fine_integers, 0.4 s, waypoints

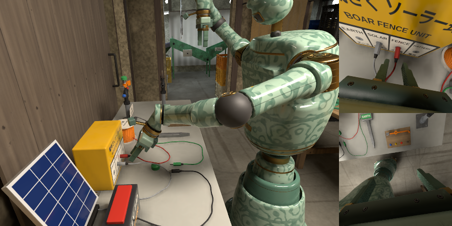R 308 -273 433, 0 0 -100, 0 -100 0, 110. L 670 110 51, 60 -5 -80, -8 -100 0, 34. Base. Camera 571 813 499, -7 -93 -37, -100 9 -4
30812,-27264,43276,-31395,32,11,11000,67048,11021,5122,29530,-1112,9803,3379,0,0,0

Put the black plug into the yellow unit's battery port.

30835,-27253,43269,-31396,32,6,11000,65787,11254,6609,29533,-1120,9761,3379,14,0,-1
